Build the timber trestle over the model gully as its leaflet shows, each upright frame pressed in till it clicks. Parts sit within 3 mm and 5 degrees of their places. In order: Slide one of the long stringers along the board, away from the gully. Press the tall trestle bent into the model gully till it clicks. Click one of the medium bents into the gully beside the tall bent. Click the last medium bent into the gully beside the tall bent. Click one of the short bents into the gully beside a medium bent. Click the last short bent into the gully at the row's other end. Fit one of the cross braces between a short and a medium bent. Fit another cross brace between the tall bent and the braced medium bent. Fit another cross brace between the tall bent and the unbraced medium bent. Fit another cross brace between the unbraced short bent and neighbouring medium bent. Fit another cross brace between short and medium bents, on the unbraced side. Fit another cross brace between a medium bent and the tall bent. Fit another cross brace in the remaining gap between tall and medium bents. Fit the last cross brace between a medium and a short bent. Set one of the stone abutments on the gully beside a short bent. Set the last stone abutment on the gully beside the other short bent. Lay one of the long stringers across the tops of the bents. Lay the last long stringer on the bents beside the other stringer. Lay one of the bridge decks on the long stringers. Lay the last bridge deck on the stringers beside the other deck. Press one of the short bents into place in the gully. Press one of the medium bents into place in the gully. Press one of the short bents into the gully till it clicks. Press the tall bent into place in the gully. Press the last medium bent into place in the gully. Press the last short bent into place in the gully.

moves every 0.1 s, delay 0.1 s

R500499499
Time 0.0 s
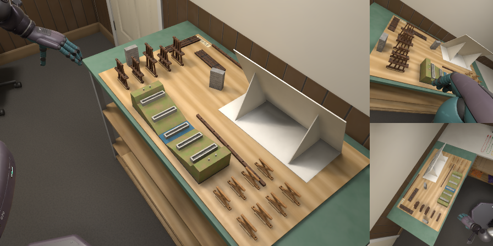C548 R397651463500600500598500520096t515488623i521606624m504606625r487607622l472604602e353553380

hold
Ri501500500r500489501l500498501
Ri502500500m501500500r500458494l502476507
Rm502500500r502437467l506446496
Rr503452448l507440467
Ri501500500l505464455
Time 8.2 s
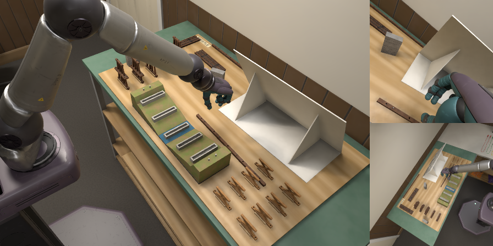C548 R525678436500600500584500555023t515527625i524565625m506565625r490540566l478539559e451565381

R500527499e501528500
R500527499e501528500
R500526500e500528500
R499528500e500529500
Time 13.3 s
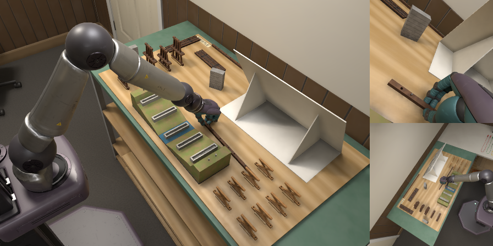C548 R518709447500600500584500555005t515536624i523557625m507556625r490542556l478542551e448591395

R479499543
R483499544
R485499545
R489499546
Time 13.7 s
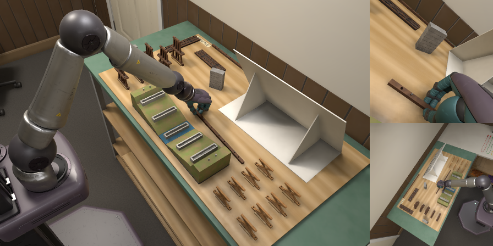C548 R511709461500600500584500555005t515536624i523557625m507556625r490542556l478542551e442592408

R491499547
R493500547
R494499547
R495499546
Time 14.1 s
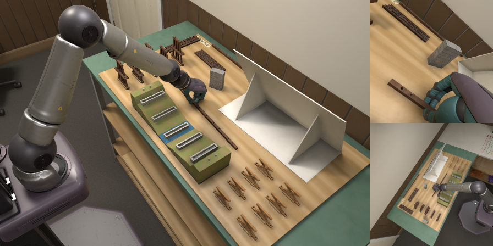C548 R508709476500600500584500555005t515536624i523557625m507556625r490542556l478542551e438595419

R495499544
R496499536
R497500527
R498499516
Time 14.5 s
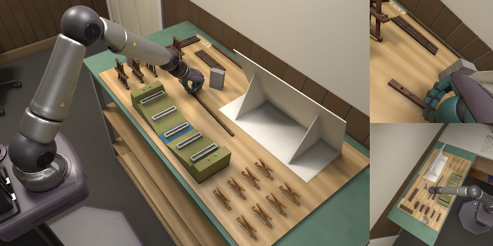C548 R507709491500600500584500555005t515536624i523557625m507556625r490542556l478542551e435600427

hold
hold
R500499500
hold
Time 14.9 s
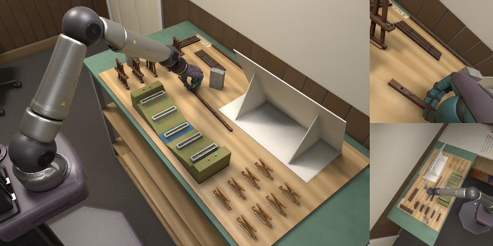C548 R507709495500600500584500555005t515536624i523557625m507556625r490542556l478542551e435601430

hold
Rt500506498i500497499m499496498
Rt499500500i500499500m500499500
Rt500498500i500502500m500502500
Rt500496500i500505500m500505500
Rt500493500i500509500m500510500r500499502l500499501
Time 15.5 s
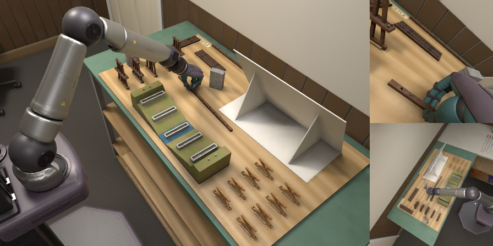C548 R507709495500600500584500555008t515534624i524557625m507557625r490542556l478542551e435602430

Rt500494500i500507500m500508500r500497503l501497503
Rt500497500m500504500r500499506l500499504
Rr500500504l500499503
Rr500499503l501499505
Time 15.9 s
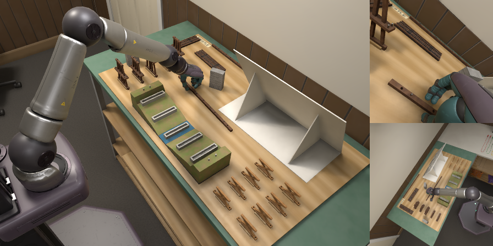C548 R507709495500600500584500555023t515528624i524565625m507566625r490540560l478540554e435602430

Rr500500502l501499504
R500494499r500500502l500500504
R499484499r500500502l500500502
R496470501r500500502
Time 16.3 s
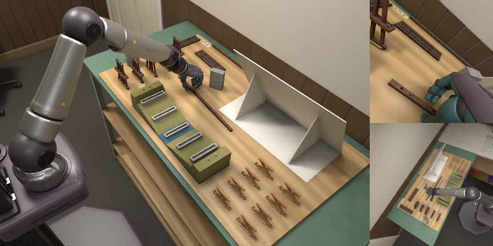C548 R507708495500600500584500555023t515528624i524566625m506566625r490540564l479539559e435601430

R492455504
R484447509
R476444515500499500500e481479484
R467447520r500500501e478481488
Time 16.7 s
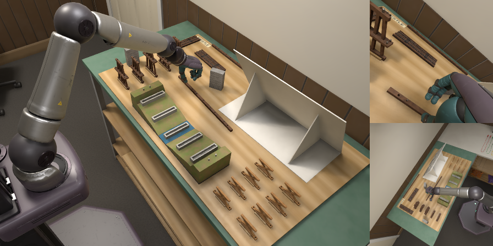C548 R505697496501600500584500555023t515528624i524566625m506566625r490540565l479539560e431596426

R461452524e475485493
R456458527500499500500
R452463530
R450468532500499500500
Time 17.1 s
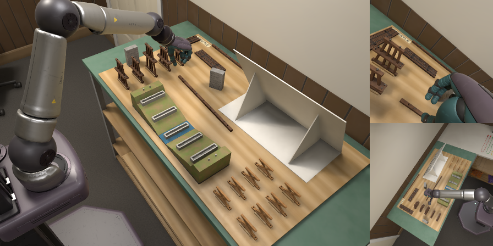C548 R493681504501600500583499555023t515528624i524566625m506566625r490540566l479539560e423591423

R448473533500499500500
R447479533
R447484532500499501500
R454491528
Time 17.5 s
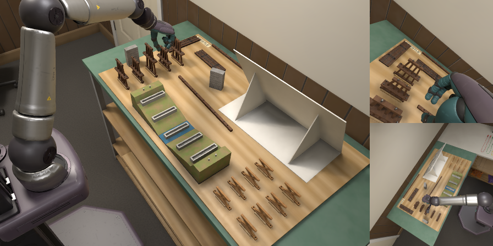C548 R477671515501600500583499556023t515528624i524566625m506566625r490540566l479539560e414589424

R465498521500499500500
R478503513
hold
hold
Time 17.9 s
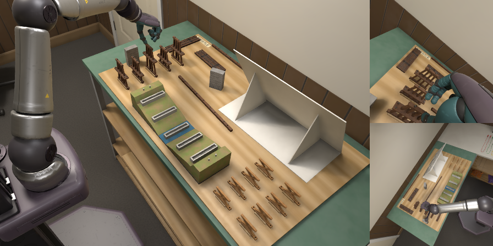C548 R464670524500600500582500557023t515528624i524566625m506566625r490540566l479539560e409591428

hold
R499500499
hold
R499501499
R500506498
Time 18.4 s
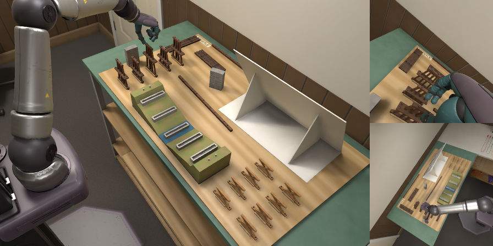C548 R463671524501600500582500557023t515528624i524566625m506566625r490540566l479539560e408591428

R499513498500499501500
R499517498
R499517498
R500512498
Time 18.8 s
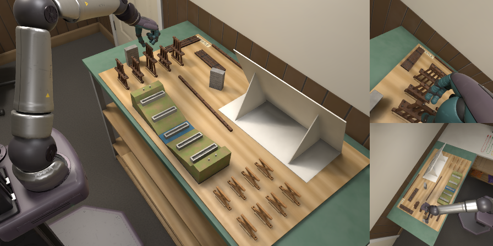C548 R463675524500600500582500558023t515528624i524566625m506566625r490540566l479539560e409592429

hold
hold
hold
hold
hold
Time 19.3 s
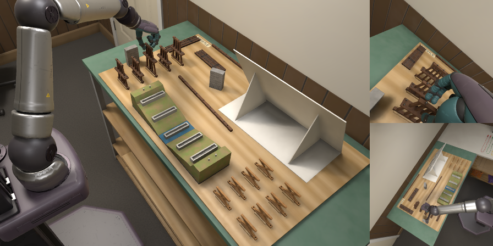C548 R463677524500600500581500558023t515528624i524566625m506566625r490540566l479539560e409592430

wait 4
Rt500506500i498497500m498495499
Ri498495499m498494498
Rt500507500i499494499m499494498
Rt501508499i499494498m499494497
Rt501508499i500494499m500494498
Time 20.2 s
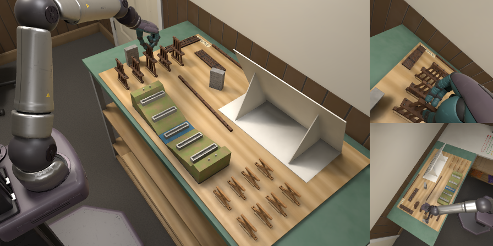C548 R463677524500600500581500558010t515535624i522560624m505559623r490540566l479539560e409592430

Rt502509498i500495498m500495498
Rt501509498i500495498m500495498
Rt501511497i499494498m500494497
Rt500512496
Rt500513496
hold
Rt500514495
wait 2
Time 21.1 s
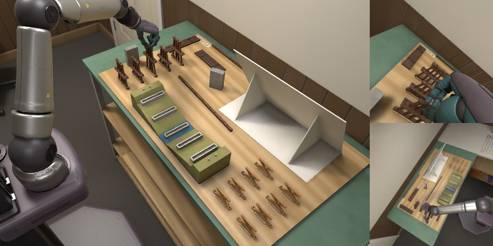C548 R463677524500600500581500558003t515539624i521557624m504557622r490540566l479539560e409592430

R500489498
R500481498
R500474498
R500474498
R500481499
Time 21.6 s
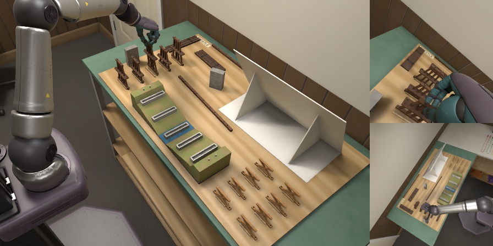C548 R463674524500600500581500558003t515539624i521557624m504556622r490540566l479539560e409591429

R500489499
hold
hold
hold
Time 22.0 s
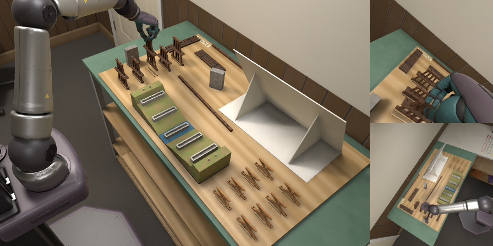C548 R463669524500600500581500558003t515539624i521557624m504556622r490540566l479539560e409590427

R501488494
R504479487501502500500
R509471474501511500500
R513469461500520501500
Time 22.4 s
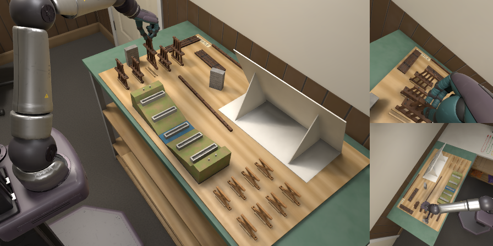C548 R464665522500600500582500557003t515539624i521557624m504556622r490540566l479539560e409589426

R517470450499527501500
R520471442499530501500
R522474438499532501500
R523476435499532501500
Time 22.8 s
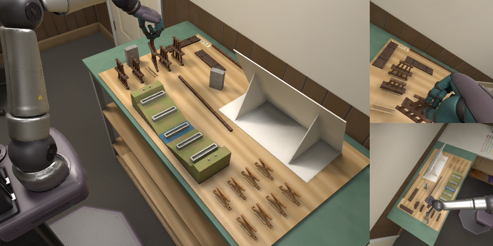C548 R469655506499600500595501531003t515539624i521557624m504556622r490540566l479539560e405584419

R524480434499533501500
R524485433499533502500
R524491432499533502500
R524497431499533502500
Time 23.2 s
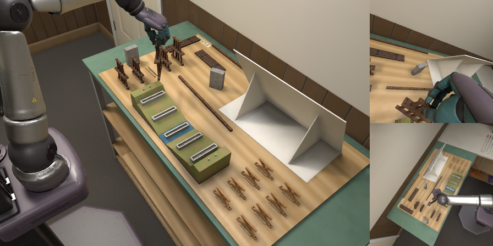C548 R476649486497600501600503495003t515539624i521557624m504556622r490540566l479539560e403580411

R524504431498533501500
R524510432498533501500
R523516433498533502500
R523520435498533502500
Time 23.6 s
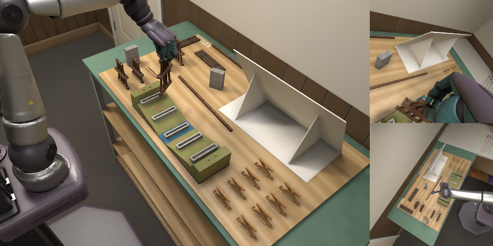C548 R484651464496600501591504459003t515539624i521557624m504556622r490540566l479539560e403579407

R522523438498534502500
R520526442498533502500
R517528451498526501500
R513528460499518501500
